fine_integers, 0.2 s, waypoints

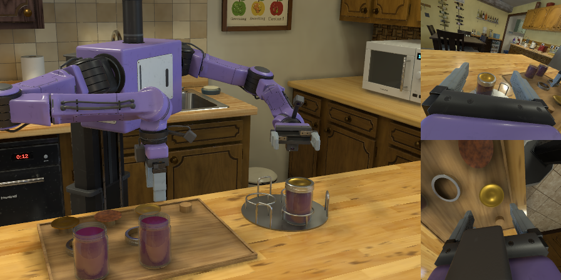R 336 -335 1004, 1 1 -100, -69 72 0, 84. L 614 -96 1096, 41 -91 0, -91 -41 0, 94. Camera 969 -1311 1471, -43 86 -28, 89 45 1
33639,-33465,100361,-11621,29034,109,8354,61360,-9587,109644,15105,-9820,15114,9384

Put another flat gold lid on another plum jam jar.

31764,-34418,98413,-16094,26940,-1,8354,61424,-9546,109626,15115,-9810,15115,9400
